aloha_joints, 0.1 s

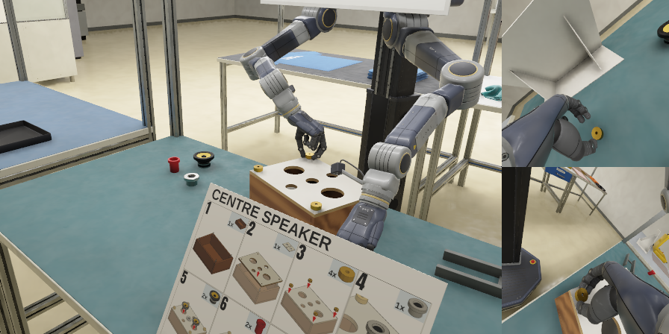R joints -8 62 -78 64 94 -75 -73, 350 160 935, 1 -1 -100, -72 70 -1, 19, tips 14 30 124, 24 65 125, 6 63 125, -10 41 58, -21 40 52. L joints 69 71 -103 47 79 -31 9, 544 595 877, 0 0 -100, -91 -42 0, 38, tips 15 -20 125, 24 -73 126, 6 -73 125, -10 -40 66, -21 -39 59. Torso joints 669. Base. Camera 1067 1165 1433, -42 -81 -41, -89 46 1
[1.212, 1.246, -1.806, 0.814, 1.379, -0.537, 0.160, 0.39, 0.015, -0.020, 0.125, 0.024, -0.073, 0.126, 0.006, -0.073, 0.125, -0.010, -0.040, 0.066, -0.021, -0.039, 0.059, -0.131, 1.084, -1.355, 1.111, 1.645, -1.303, -1.266, 0.20, 0.014, 0.030, 0.124, 0.024, 0.065, 0.125, 0.006, 0.063, 0.125, -0.010, 0.041, 0.058, -0.021, 0.040, 0.052, 0.669, 0.000, 0.000, 0.000]

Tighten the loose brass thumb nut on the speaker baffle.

[1.214, 1.247, -1.805, 0.816, 1.380, -0.538, 0.160, 0.39, 0.015, -0.020, 0.125, 0.024, -0.073, 0.126, 0.006, -0.073, 0.125, -0.010, -0.040, 0.066, -0.021, -0.039, 0.059, 0.017, 1.029, -1.433, 1.353, 1.437, -1.077, -0.771, 0.04, 0.016, 0.045, 0.119, 0.023, 0.058, 0.123, 0.006, 0.055, 0.122, -0.010, 0.041, 0.057, -0.021, 0.040, 0.051, 0.668, 0.000, 0.000, 0.000]
